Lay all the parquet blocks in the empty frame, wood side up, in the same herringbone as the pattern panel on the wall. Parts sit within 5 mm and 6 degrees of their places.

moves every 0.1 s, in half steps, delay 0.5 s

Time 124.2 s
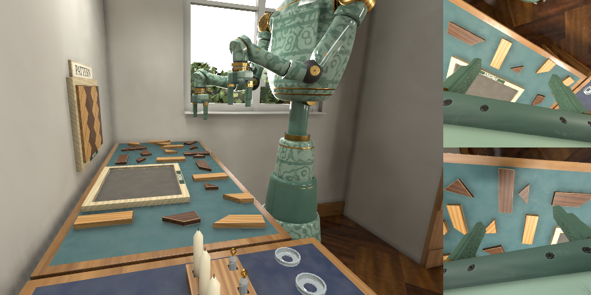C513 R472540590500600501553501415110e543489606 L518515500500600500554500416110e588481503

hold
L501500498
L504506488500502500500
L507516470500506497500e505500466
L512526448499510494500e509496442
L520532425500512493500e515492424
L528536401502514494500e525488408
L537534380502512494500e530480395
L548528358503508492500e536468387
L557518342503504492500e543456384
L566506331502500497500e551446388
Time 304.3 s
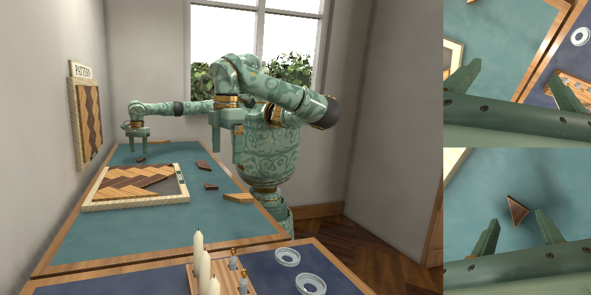C513 R396583557500600500403500524058e436530617 L504544409500600500544500410110e571514420

R502540504503502502500
R502544504502502501500
R502534501
R502518501
hold
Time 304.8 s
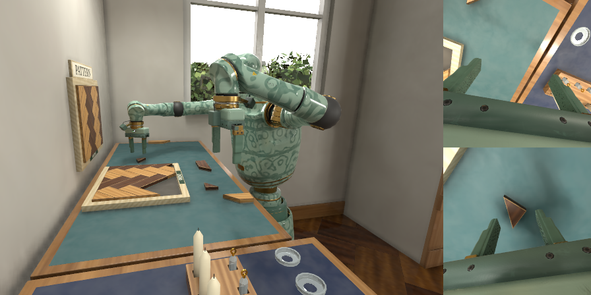C513 R395584558500600500404500527058e436530617 L504544409500600500544500410110e571514420

hold
R500498500499500502460
R500500500499500502460
R502500501500500500460
hold
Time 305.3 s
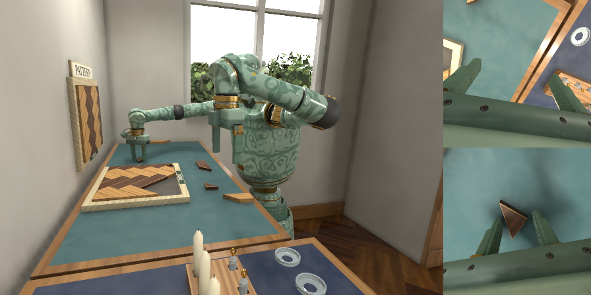C513 R395593558500600501404499528048e437535617 L504544409500600500544500410110e571514420

R502494501
R502468501
R504440498
R520432487500494500500
R538444474500488500500
R558466456500480500500e497492488
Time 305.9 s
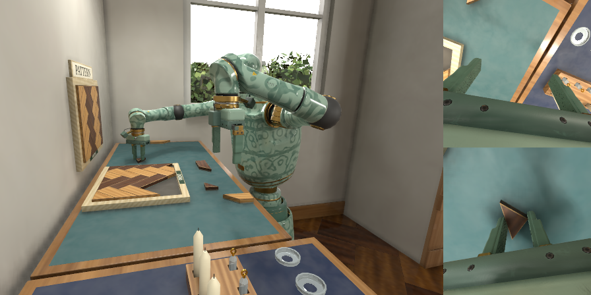C513 R395593558499600501404499528033e437535618 L504544409500600500544500410110e571514420

R575488444501476498500
R589498437501472498500
R594498433500470500500
R598498431500468500500
R598500431500470500500
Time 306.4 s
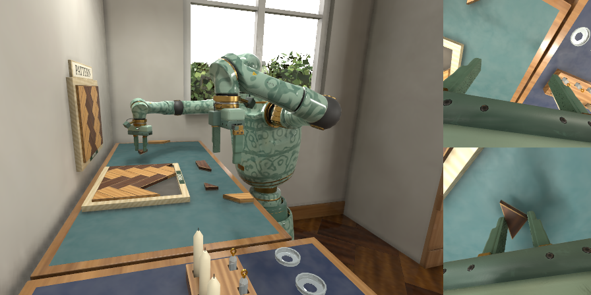C513 R400579554499600501402499522033e436528618 L504544409500600500544500410110e571514420

R591502434500472500500
R583504440501474498500
R566514453500478497500e506518452
R548524466498484499500
R526518482
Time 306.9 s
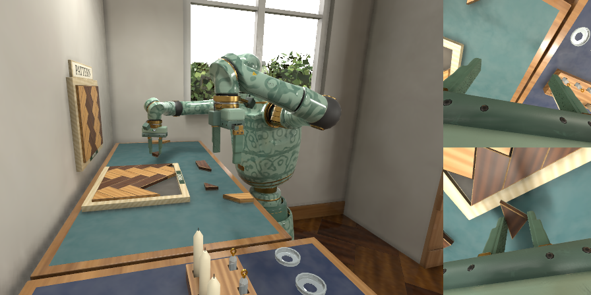C513 R425579537498600501400499495033e435529609 L504544409500600500544500410110e571514420

R509506494500498500500
hold
hold
R499506502
R499512502
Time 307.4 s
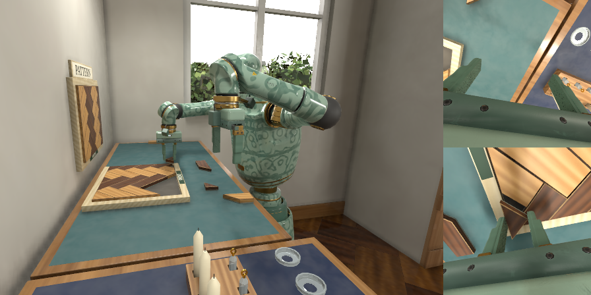C513 R442582524499600502403499476033e437532596 L504544409500600500544500410110e571514420

R499518502
R500518500
R496510499
R492502497
hold
R500500500
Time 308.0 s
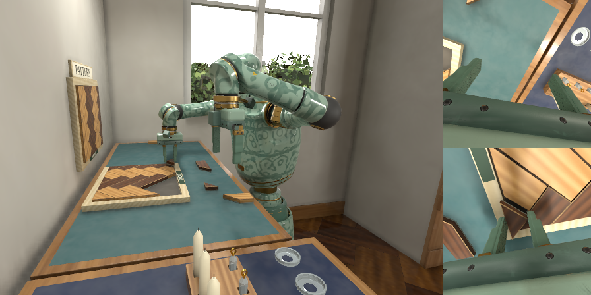C513 R443584523499600502403499475033e437533595 L504544409500600500544500410110e571514420

R500504500
R500508500
R502506501
R502504501
hold
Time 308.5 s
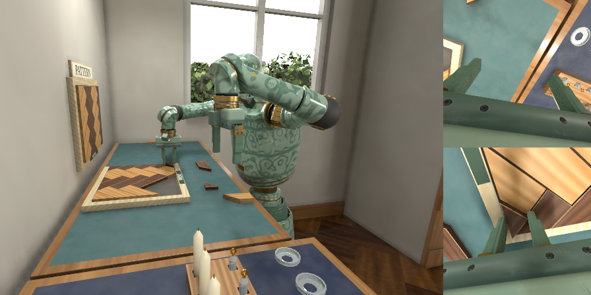C513 R441587523499600502403499475033e437534594 L504544409500600500544500410110e571514420

hold
hold
R502500501498498499530
hold
R502498501500500500500
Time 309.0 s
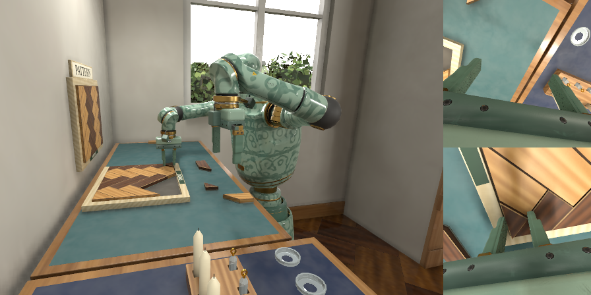C513 R442588523499600502403499475033e437535594 L504544409500600500544500410110e571514420

hold
R500488500
R500468500
R497454513499504502500
R489454534500510500500
R478468561500518500500
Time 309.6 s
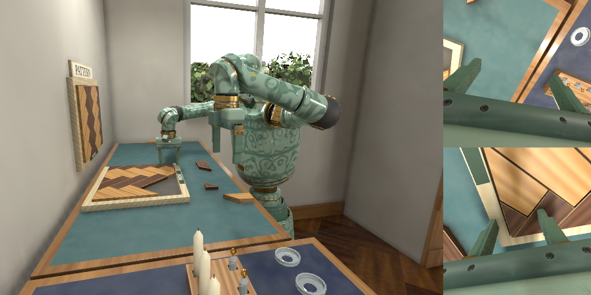C513 R442589523499600501403500474063e437535595 L504544409500600500544500410110e571514420

R472486587500526500500
R467496603500532500500e502508600
R462498612501534498500e510510608
R460500618501536498500
R461500621500536500500
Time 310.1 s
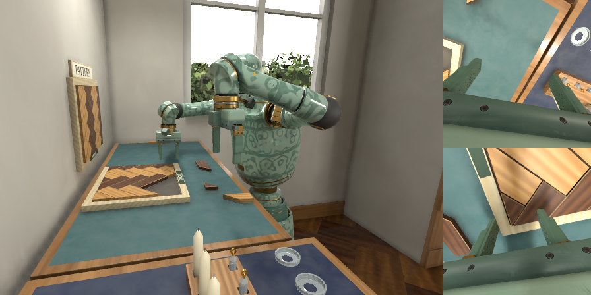C513 R441582525499600501403499477063e436531598 L504544409500600500544500410110e571514420

R461500621502536501500
R459500620503536500500
R460500618501538498500
R460498618500538500500
R459498620502536501500
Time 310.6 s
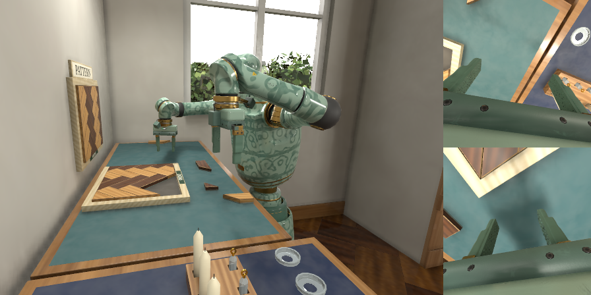C513 R431579553500600500400500507063e438531625 L504544409500600500544500410110e571514420

R459500620502536501500
R460500618500536500500
R460498618500536500500
R460498618500536500500
R460498618502536501500
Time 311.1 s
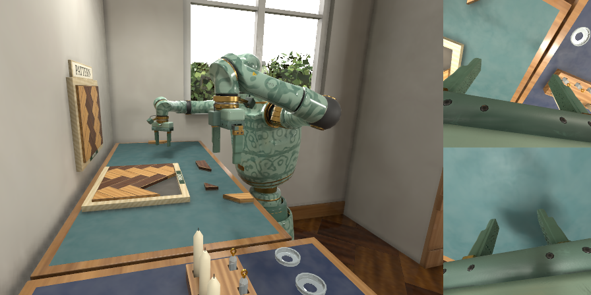C513 R420579585500600500408500540063e450529651 L504544409500600500544500410110e571514420

R460498618502536501500
R459500617500536500500
R459500617500536500500
R457500618502536501500
R460502615502536501500
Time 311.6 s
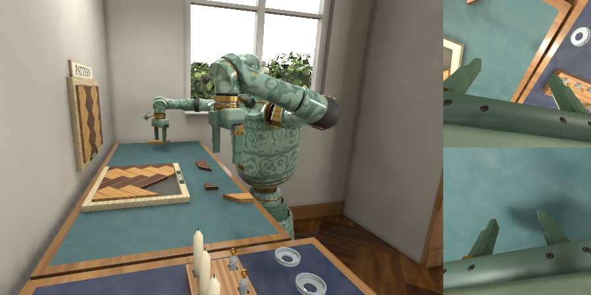C513 R409579617500600500427500568063e463526666 L504544409500600500544500410110e571514420

R463508608502534501500
R468516589500528500500
R473526568500522500500
R483524542502514501500
R493512520
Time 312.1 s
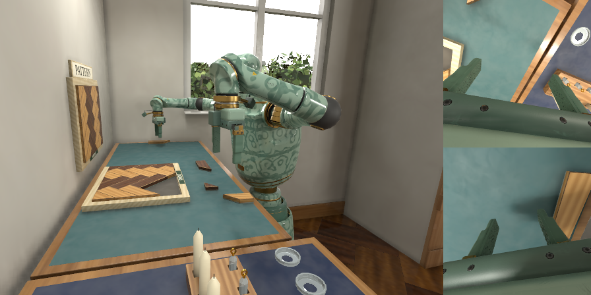C513 R400579646501600499451501587063e468525670 L504544409500600500544500410110e571514420

hold
hold
hold
hold
hold
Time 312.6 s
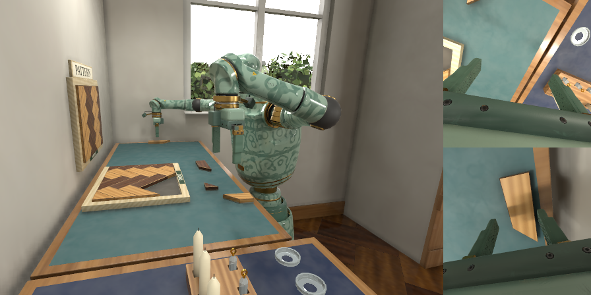C513 R391583671500600499477501597063e464527667 L504544409500600500544500410110e571514420

R500500497
hold
hold
hold
R502520504502502501500
R504540505502504501500
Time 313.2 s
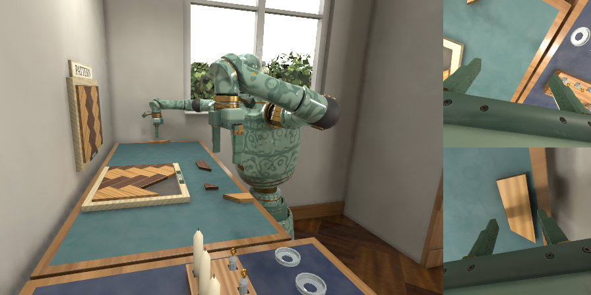C513 R391584672500600500477500597063e463527667 L504544409500600500544500410110e571514420

R504544505
R503534502500502500500
R502518501
hold
hold
hold
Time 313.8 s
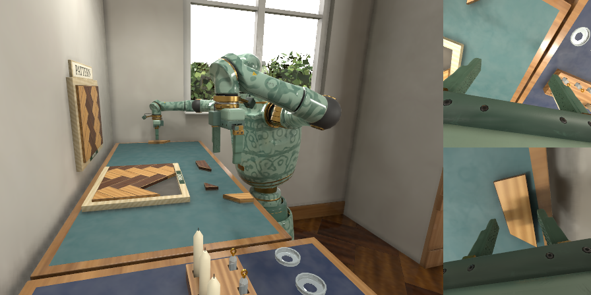C513 R391588672500600501478499598063e464528667 L504544409500600500544500410110e571514420

hold
hold
R502498501
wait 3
R500498500500500500460
R500498500500500500460
R502500501500500500460
R502500501500500500490
R502482501500500500490
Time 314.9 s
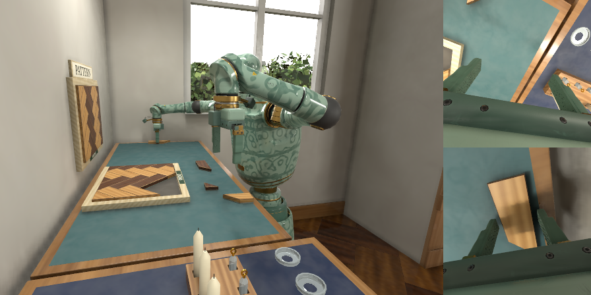C513 R391593672500600501479499598063e463529666 L504544409500600500544500410110e571514420

R502452501500500500490
R503434487500502500500
R505436461500506500500
R504454432500512500500
R506478406500518500500
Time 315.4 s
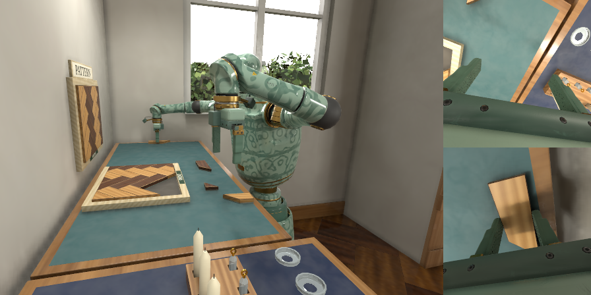C513 R391592672500600501479499598049e463529666 L504544409500600500544500410110e571514420

R506494386498522499500
R507500375498524499500
R508500368498524499500e471502475
R509498366498524499500e464502468
R509496366498526499500e460510460
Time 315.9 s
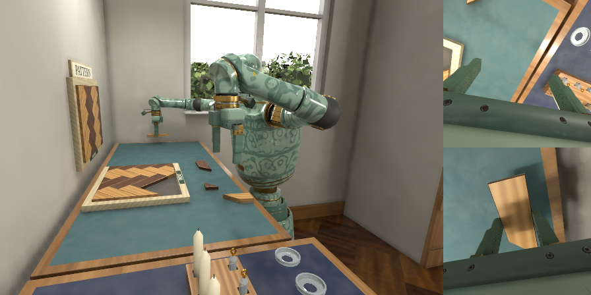C513 R392579662499600501485499599049e465526668 L504544409500600500544500410110e571514420

R508498368498526499500
R508500368499526502500
R509500366499526502500
R508500368498526499500
R508498368498524499500
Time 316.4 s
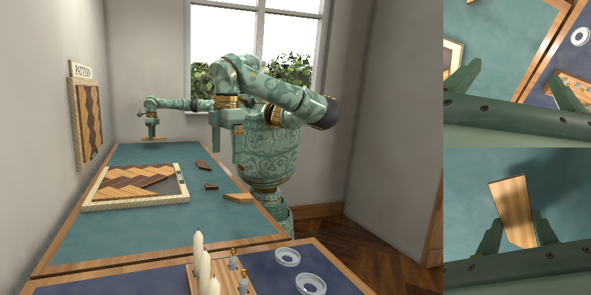C513 R393579628500600501508499600049e459527663 L504544409500600500544500410110e571515420

R508498368500524500500
R508498368500526500500
R508500368500526500500
R508500368499524502500
R508498370499524502500e485496391
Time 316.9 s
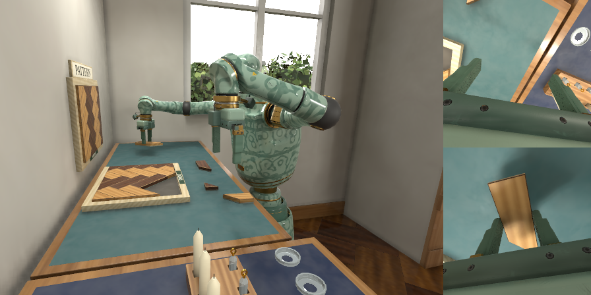C513 R395579592500600501532499595049e446531646 L504544409500600500544500410110e571514420

R509498379497524500500e491486393
R508502398497520500500e498488408
R504508422500514500500e503496424
R502508451500508500500e505500451
R500502480
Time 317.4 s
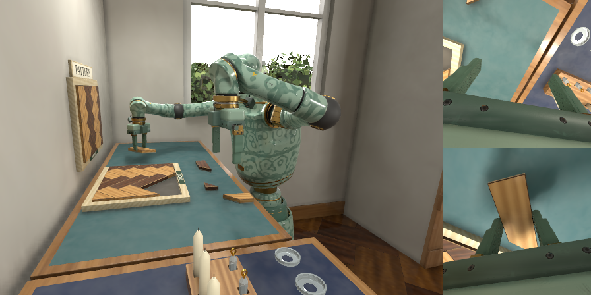C513 R397579556499600502553499585049e437534619 L504544409500600500544500410110e571514420

hold
hold
hold
hold
R502498501
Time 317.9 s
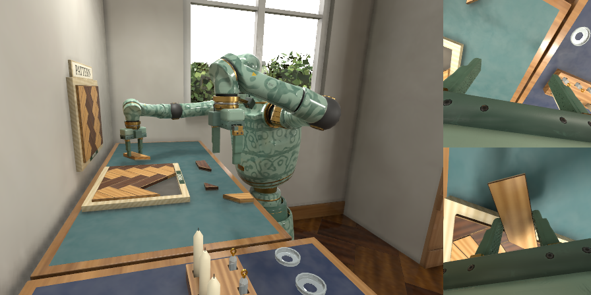C513 R398580534499600502564499577049e436531596 L504544409500600500544500410110e571514420

B499505502
B498513505
B497522508
B496531512
B495538515
B494544517
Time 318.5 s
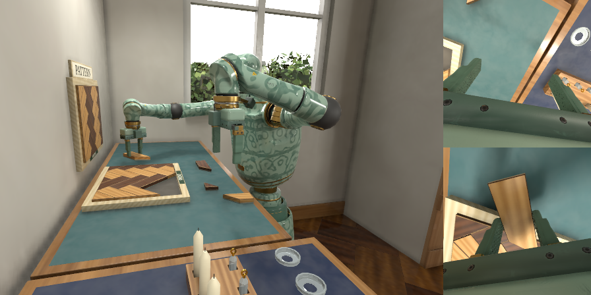C513 R398580534499600501564500577049e436531595 L504544409500600500544500410110e571514420

B494549518
B493553519
B492554520
B492554521
B493551520
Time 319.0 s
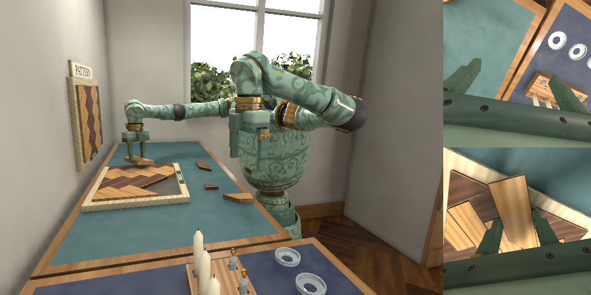C513 R408580515499600501561500579049e443531580 L519544394500600500548500412110e583514409

B494548518
B494543516
B495537514
B496530512
B497521508
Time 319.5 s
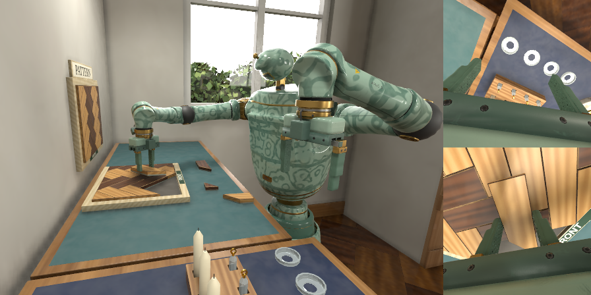C513 R429580479499600501555500584049e458531548 L549544367500600500554500416110e611514388

B498512504
hold
hold
hold
hold
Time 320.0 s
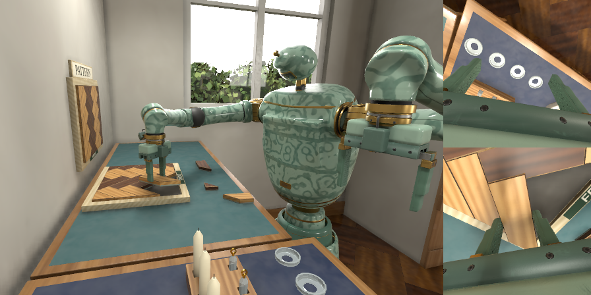C513 R444580457499600501550499586049e471531523 L569544350500600500558500419110e633514373

hold
R500512500
R498528499502502501500
R500530500
R500520500
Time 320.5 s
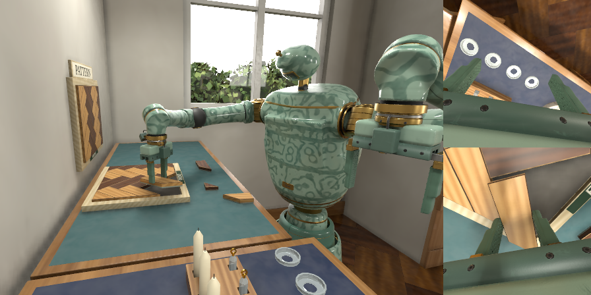C513 R446580454499600501550500587049e473531520 L572544348500600500559500419110e636514371

R496508499499500502500
R493502500
R496500499
R498500499
R500504500
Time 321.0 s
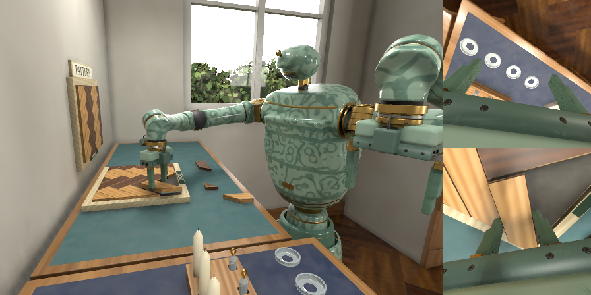C513 R446585453499600502551499586049e474534520 L572544348500600500559500419110e636514371

R500508500
R500510500
hold
R502502501
hold
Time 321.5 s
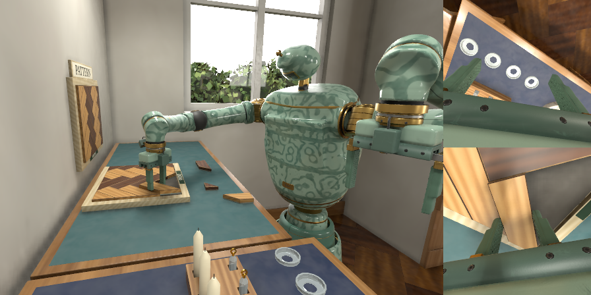C513 R445586453498600502551499586049e474535519 L572544348500600500559500419110e636514371

hold
hold
R500498500500500500515
hold
hold
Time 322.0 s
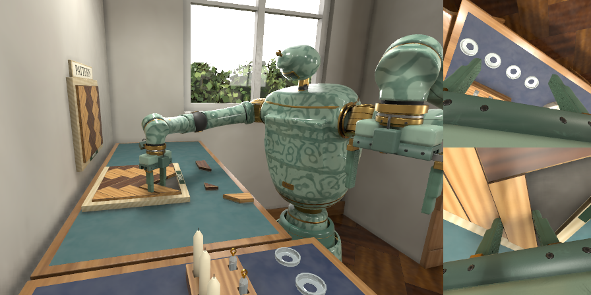C513 R445588453498600502551500586049e474536519 L572544348500600500559500419110e636514371

hold
R502486501
R502466501
R506454515500502500500
R514456538500508500500
R523468565500516500500
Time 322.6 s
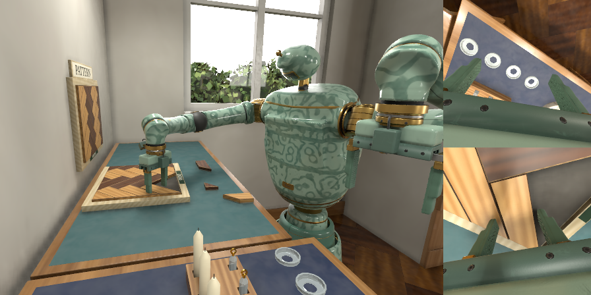C513 R445588453498600502551500586064e474536519 L572544348500600500559500419110e636514371

R532484590500522497500
R540496609500526497500
R547500624501530498500
R549500628501532498500
R550500629501532498500
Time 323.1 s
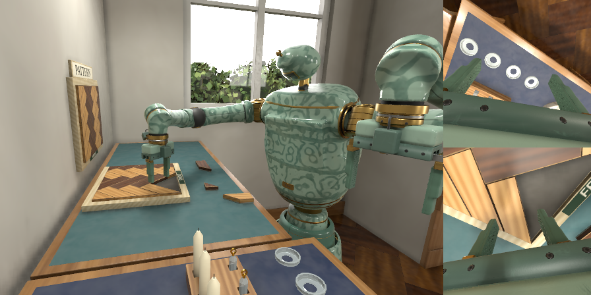C513 R447579458498600501554500584064e472532524 L572544348500600500559500419110e636514371

R550500629501532498500
R549500630501532498500
R549500630500532497500
R550500629500532497500
R548502625501530498500
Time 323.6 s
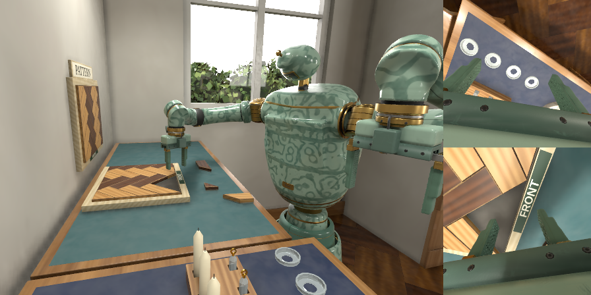C513 R458578488498600501574501567064e471535555 L572544348500600500559500419110e636514371

R545508615501528498500
R539516598501524498500
R530524576501518498500
R518522549501512498500
R509510522
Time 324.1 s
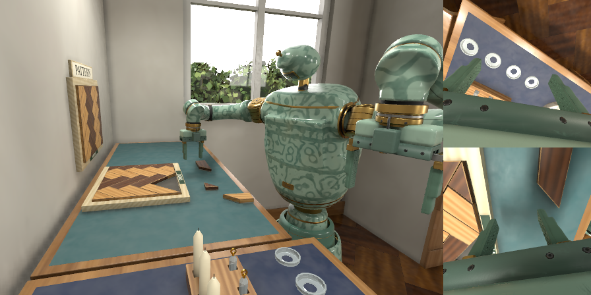C513 R471578522499600500590501543064e484532590 L572544348500600500559500419110e636514371

hold
hold
hold
R500522503500502500500
R501544506500504500500
